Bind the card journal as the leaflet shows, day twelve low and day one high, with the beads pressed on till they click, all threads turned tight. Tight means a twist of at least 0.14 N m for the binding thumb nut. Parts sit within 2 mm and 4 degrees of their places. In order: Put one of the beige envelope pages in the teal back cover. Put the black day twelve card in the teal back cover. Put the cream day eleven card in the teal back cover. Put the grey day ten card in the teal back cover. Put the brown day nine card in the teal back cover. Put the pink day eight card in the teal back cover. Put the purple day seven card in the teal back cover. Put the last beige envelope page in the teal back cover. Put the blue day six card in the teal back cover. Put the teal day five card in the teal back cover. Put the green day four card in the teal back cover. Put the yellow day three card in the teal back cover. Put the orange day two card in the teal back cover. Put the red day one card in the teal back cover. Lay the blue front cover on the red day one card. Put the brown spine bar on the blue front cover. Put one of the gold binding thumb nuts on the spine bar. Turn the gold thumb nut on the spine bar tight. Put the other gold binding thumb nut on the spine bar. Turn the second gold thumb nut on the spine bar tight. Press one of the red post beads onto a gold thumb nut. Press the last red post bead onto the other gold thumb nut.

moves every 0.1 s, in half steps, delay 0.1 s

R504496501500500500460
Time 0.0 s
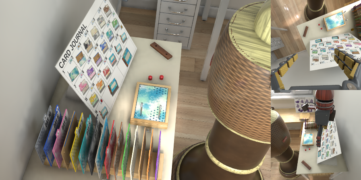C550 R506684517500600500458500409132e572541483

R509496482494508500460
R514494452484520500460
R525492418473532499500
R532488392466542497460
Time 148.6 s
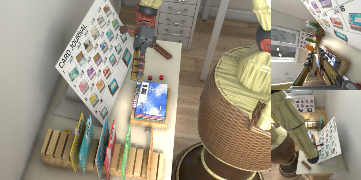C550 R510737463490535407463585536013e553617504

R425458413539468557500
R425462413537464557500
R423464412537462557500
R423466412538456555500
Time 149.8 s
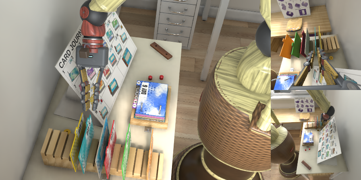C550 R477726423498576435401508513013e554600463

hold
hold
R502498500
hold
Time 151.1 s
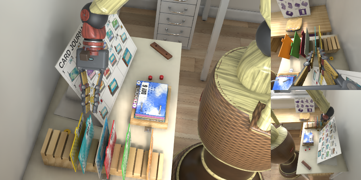C550 R477729420498576435401508513013e552602461

R503520480
R502510490
R502502499
hold
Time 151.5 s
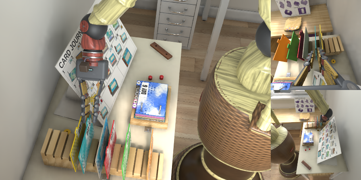C550 R476733416497576435401507513013e550604460

hold
R502496500500500500487
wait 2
R504496501
hold
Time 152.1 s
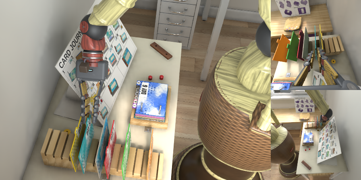C550 R476733416497576435401507513010e550604460

hold
hold
hold
hold
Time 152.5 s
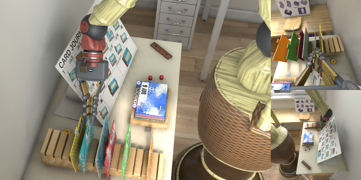C550 R477733416497576435401507513002e550604460

hold
hold
hold
R504494501
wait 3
R504476507
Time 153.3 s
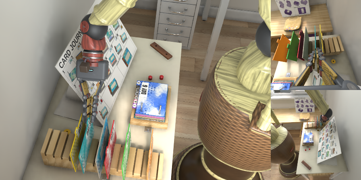C550 R477733416497576436401507513002e551603460

R505452514
R511424528
R521410540
R529402555500500502500
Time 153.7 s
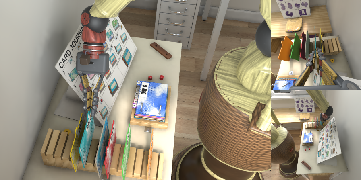C550 R478723420497576436401507513002e559596462

R540406562
R553420567499498504500
R565442570501498504500
R578474574501500504500
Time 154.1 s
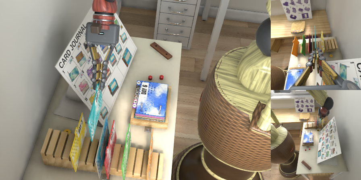C550 R487705433494576435401504513002e574587466

R590498575501500504500
R596518576501498502500
R596526576
R593532573502498500500
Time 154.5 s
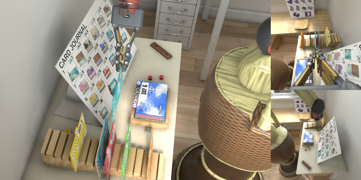C550 R505706448491576436401500514002e586583470

R587536572
R577546571
R565556570
R551562569
